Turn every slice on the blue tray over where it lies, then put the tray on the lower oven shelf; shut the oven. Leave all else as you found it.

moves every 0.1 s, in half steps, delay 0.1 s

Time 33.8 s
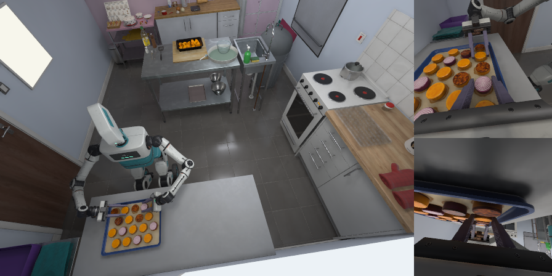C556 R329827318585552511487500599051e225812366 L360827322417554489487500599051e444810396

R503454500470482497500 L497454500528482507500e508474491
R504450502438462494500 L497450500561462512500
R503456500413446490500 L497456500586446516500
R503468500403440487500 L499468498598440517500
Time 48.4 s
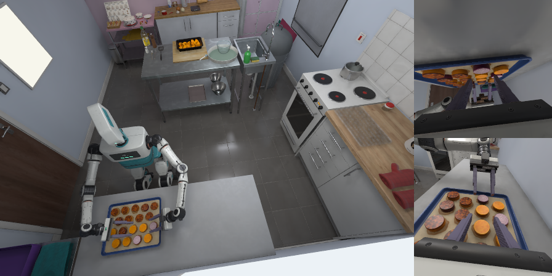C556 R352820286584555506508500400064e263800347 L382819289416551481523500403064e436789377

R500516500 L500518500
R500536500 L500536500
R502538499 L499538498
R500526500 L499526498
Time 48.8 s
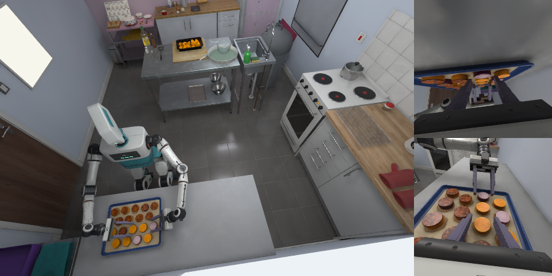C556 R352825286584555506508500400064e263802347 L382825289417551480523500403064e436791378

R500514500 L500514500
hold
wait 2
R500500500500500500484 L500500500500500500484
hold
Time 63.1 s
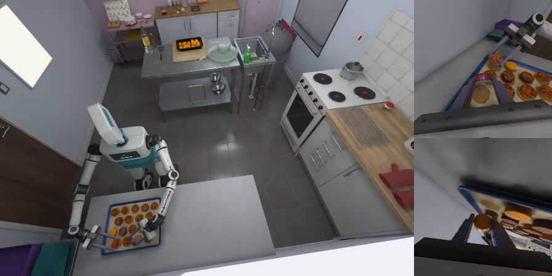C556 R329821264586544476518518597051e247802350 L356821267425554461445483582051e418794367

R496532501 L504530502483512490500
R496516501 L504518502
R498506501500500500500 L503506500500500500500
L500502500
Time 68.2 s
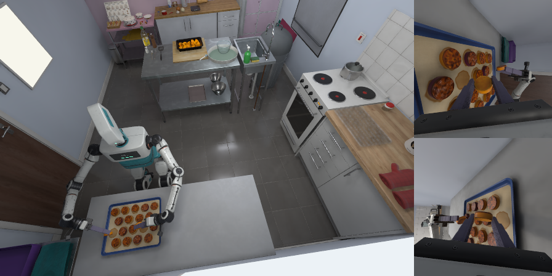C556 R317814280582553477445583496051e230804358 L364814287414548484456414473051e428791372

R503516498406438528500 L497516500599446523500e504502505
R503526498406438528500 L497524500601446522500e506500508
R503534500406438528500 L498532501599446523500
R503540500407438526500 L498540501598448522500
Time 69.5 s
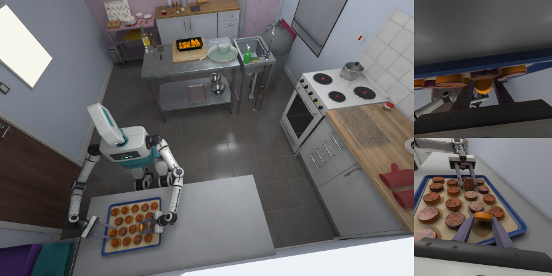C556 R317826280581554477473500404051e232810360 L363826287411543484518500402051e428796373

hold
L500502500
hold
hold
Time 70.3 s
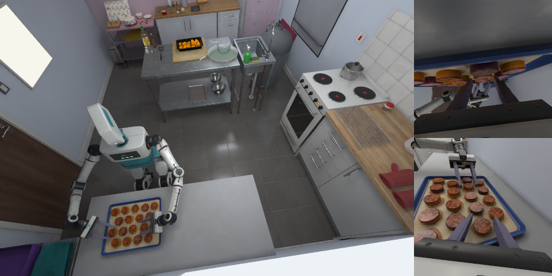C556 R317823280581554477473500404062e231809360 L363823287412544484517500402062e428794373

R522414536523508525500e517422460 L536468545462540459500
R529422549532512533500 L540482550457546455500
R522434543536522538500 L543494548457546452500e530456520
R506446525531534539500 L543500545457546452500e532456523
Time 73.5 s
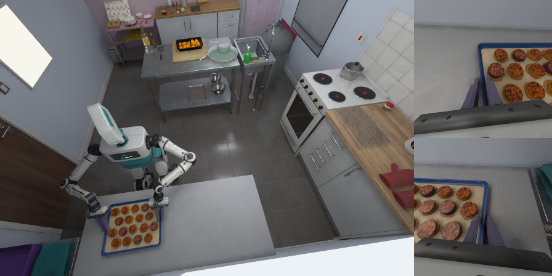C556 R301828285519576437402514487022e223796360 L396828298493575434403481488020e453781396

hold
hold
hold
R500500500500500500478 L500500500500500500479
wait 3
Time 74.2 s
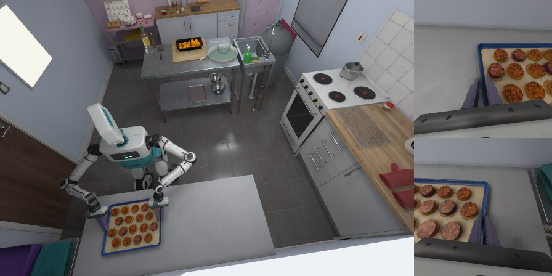C556 R301828286519576437402514487004e223797360 L396828298493575434403481488020e453782396

hold
hold
R498496501 L498496501
R498490501 L498488501
R498476501 L500474503
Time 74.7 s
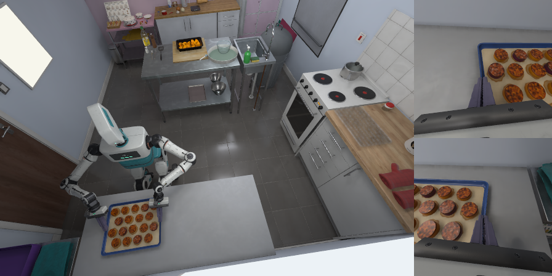C556 R301828286519576437402515487003e222797360 L396828298494575434403481487003e453782396

R498456501 L498456501498500501500
R498438501 L500438500
R500428503 L500422503
R498412504e504482489 L500410503e498464494
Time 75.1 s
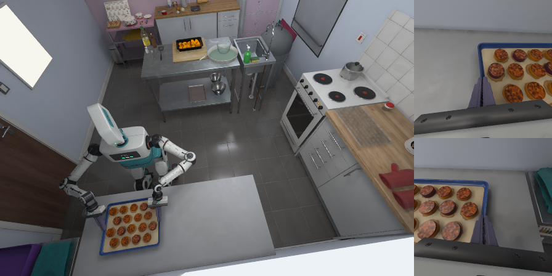C556 R300821286519576438402515487003e223794359 L396821298493576435403480487003e453779395

R494404505e508454484 L495404504e497458492
R495404506e506442485 L496402505
R493402508 L493402508
R492404509 L493402508
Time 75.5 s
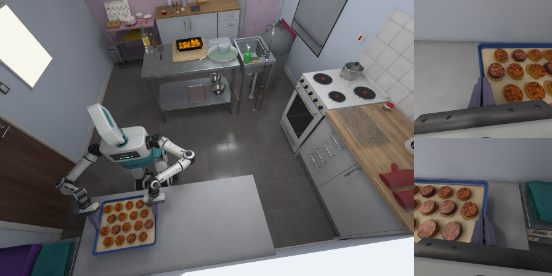C556 R300802286519576438402515487003e225785355 L395802299493576435403480487003e451771394

R492404509 L493404508
R492404509 L493404508
R492404509 L493404508
R492404509 L493402508
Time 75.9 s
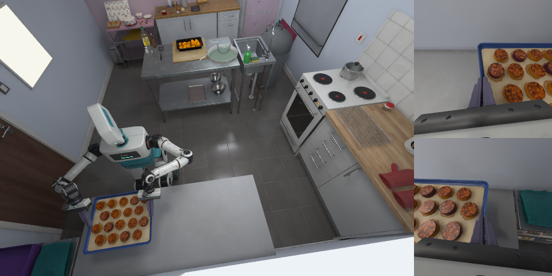C556 R298782288519576438402515487003e229775353 L393782300493576435403480487003e448763390

R492404509e516440498 L493402508e477452489
R492404509e509426508 L492402509e474448492
R490404510e505418516 L492402509497500500500e471450491
R491410512e508426517 L493408508e471454491
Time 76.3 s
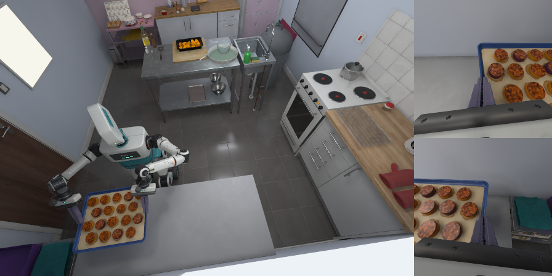C556 R296762290519576438402515488003e232761352 L392762302493576435403480487003e443753387

R494418509e512438516 L495418506e474460495
R495436506e511450514 L496436505e478468497
R496456505498500501500e505464514 L496456505e484478499
R498474504e500480510 L498474504e493488500
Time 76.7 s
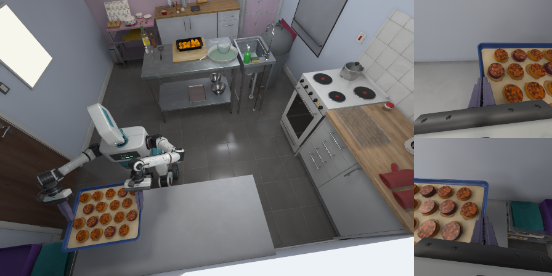C556 R295745291519576438402515488003e235747356 L390745303493576435403480488003e436744386

Re501492504 Le498496501
R500494503
hold
L500494503
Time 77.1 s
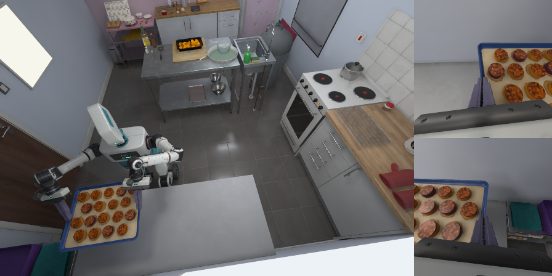C556 R295742291519576438402515488003e235745357 L390743303493575435403480488003e435742386

hold
L500494503
R498496504
L500492503
hold
R498494504498500504500 L501494504
hold
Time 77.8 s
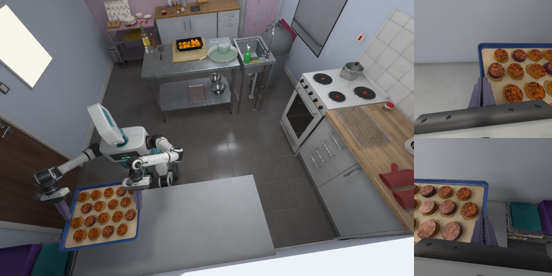C556 R295742291519576438402515488003e235745357 L390742303493575435403481488003e435742385

hold
R500496503 B500500503
B499500508
B498500513
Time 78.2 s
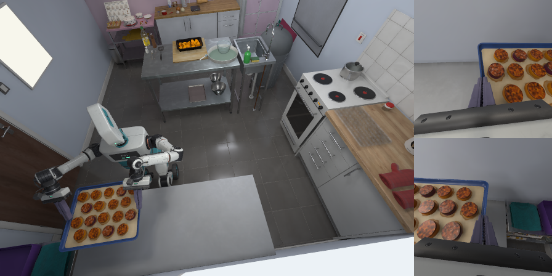C556 R295742291519576438402514487004e235745357 L391742304493575434403481487003e435742386

B497500519
B497500525
B497500530
B496500535
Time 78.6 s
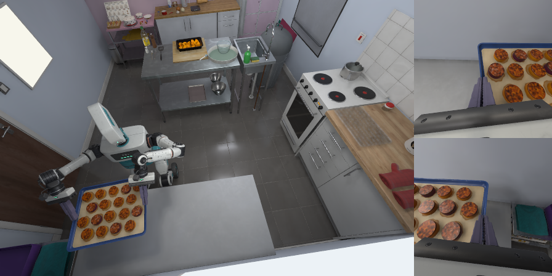C556 R305742291523576439403514481004e240745353 L399742309498575434404481481003e438742393

R500496503 L501494504 B495500540
R501494504 B494500545
L501494504 B494500550
B493499554
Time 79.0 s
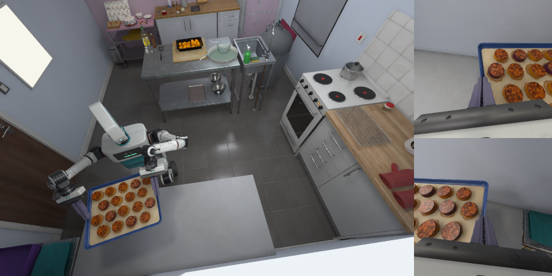C556 R324742292530576442406514469004e251745345 L415742322506575434407481469003e443742409

B492499558
L498494504 B492499562
B492500566
R500496503 B492500570
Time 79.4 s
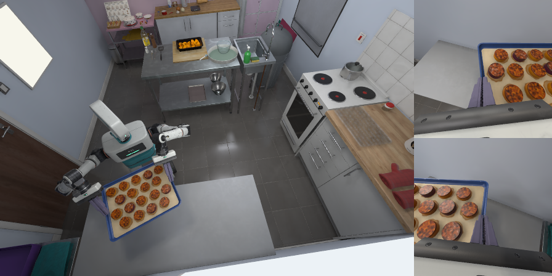C556 R350742297540576449413514452004e268745337 L434742344518575437414480453003e445742433

R500496503 L501494504 B491500573
B490499576
B490499578
R497494502498498501500 B490499580
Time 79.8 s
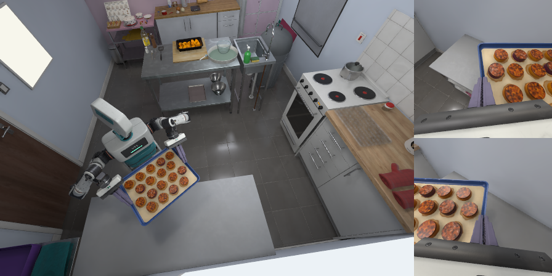C556 R381742311551576459426514434004e291745331 L453742375532575442427480435003e443742464

B490499582
B490499583
B490499584
B489499585
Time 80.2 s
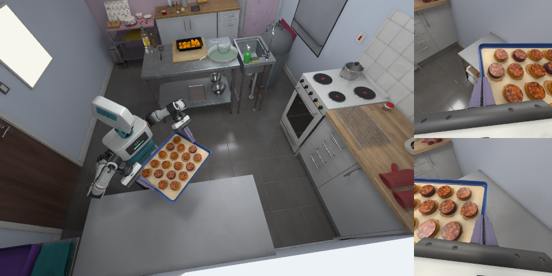C556 R410742333559576473445514418004e318745330 L464742413545575452446480418003e433742497

B489499586
B490499586
R496496501498500501500 B490500585
B490500584
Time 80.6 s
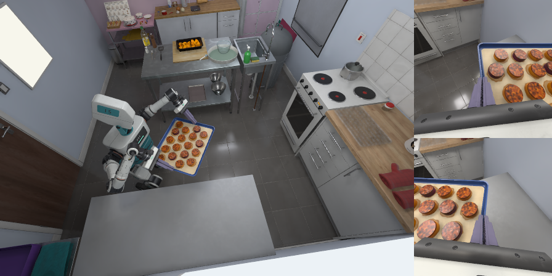C556 R434742363564576490468514406004e346744337 L465742455556575465469480407003e413742527

B489499583
B489499582
B490499580
B491499578
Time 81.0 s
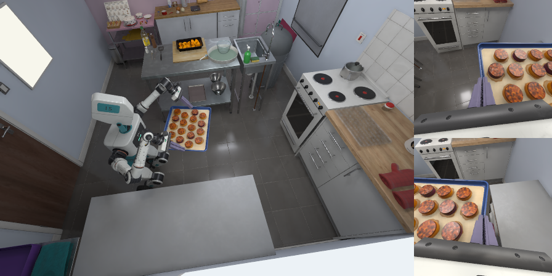C556 R448742398565576506493514401004e370744350 L455742494563575480493480402003e387742551

B491499575
B491500572
B491500569
R496494498500500500500 B492499566
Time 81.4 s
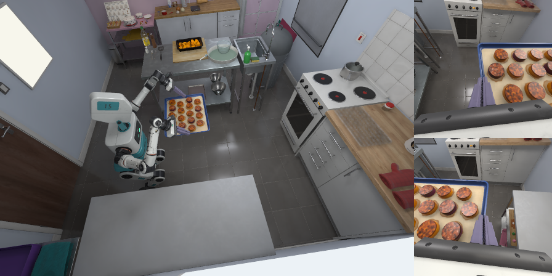C556 R454742431562576520515514402004e389744367 L439742526565575495515480403003e359742567

B492499562
L498494497 B493500558
B493500554
L497494500500500497500 B494500549
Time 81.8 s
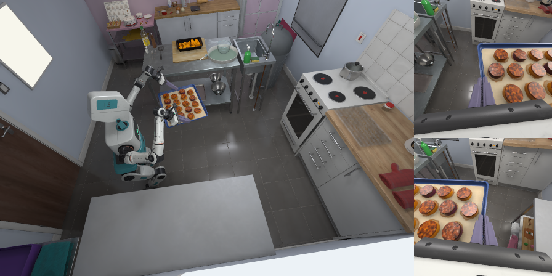C556 R453742458557576532533515407003e401745383 L421742548565575507533480408003e334742574

R498496497 L498494497 B495500545
B495500540
R498498497 B496500534
L499494498 B496500529
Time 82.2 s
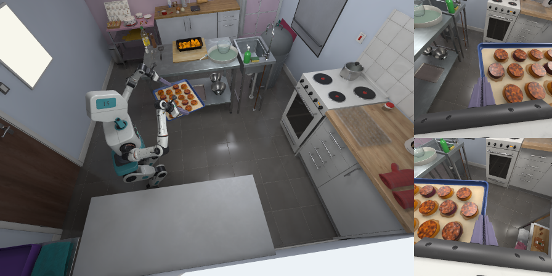C556 R449742477552576539545514412003e407745397 L405742563564575516545480413003e314742577

B497499524
R498496497 B498499519
B499500513
R499496496 L500494497 B499501507
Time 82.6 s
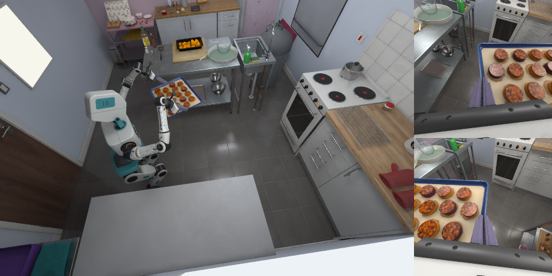C556 R446742486549576542550515415003e410745404 L397742569563575520550480416003e304742577

hold
L498494497 B503500498
B508499496
B514500494
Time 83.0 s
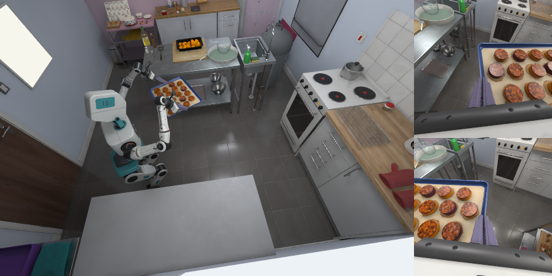C556 R447742487549576542551515415003e411745406 L397742569563575520551480416003e303742577

B518500492
B523500489
B527499487
B532499484
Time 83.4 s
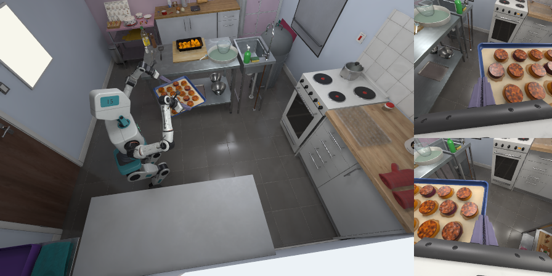C556 R455742487550576541548515414003e416745407 L408742571563575518548480415003e313742581

B536500482
R498496497498500497500 B540500481
B544499479
L499494498 B548499477
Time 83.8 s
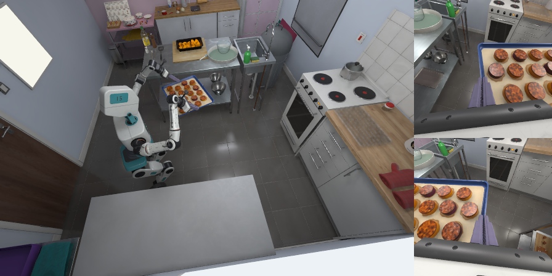C556 R471742486553576538544514411004e427745408 L428742573565575515543480412003e333742587

B552499475
B555499473
B558498472
L499496498 B561498471
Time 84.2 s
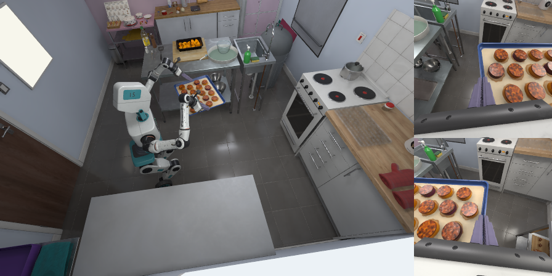C556 R493742484556576533536514408004e443745409 L458742573565575510536480409003e362742595

B564498469
B566498468
B568498467
B570498466
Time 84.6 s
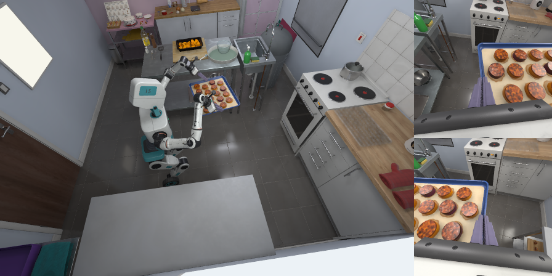C556 R520742478559576528527514405004e462745409 L493742571566575504527480406003e400742602

B572498465
B573498465
B574497464
B574497464
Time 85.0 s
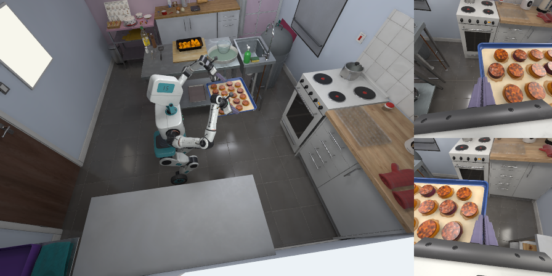C556 R549742470562576521517514402004e484745407 L533742564566575496517480403003e442742605

R498496497 B574497464
B575498464
B575498464
B574498464
